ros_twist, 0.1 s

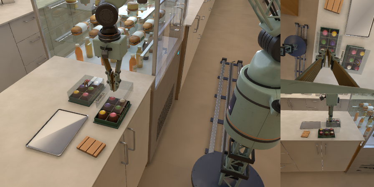R 689 266 148, 0 -2 -100, 100 3 -1, 5. Base. Camera 282 1014 748, 27 -74 -61, -94 -35 1

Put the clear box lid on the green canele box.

twist: {linear: {x: 0.000, y: 0.056, z: -0.012}, angular: {x: 0.00, y: 0.00, z: 0.00}}
gripper: {position: 0.000}
cmd_vel: {linear: {x: 0.000, y: 0.000}, angular: {z: 0.00}}
